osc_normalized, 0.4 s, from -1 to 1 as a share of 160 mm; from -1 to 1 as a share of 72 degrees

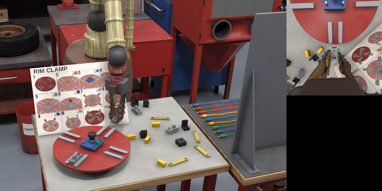R 529 -79 105, 0 0 -100, -74 -67 0, 23. Base. Camera 2006 -619 1041, -81 36 -47, 39 92 4

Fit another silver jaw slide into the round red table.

[-0.010, -0.033, -0.041, 0.001, -0.006, -0.009, 0.79, 0.000, 0.000, 0.000]
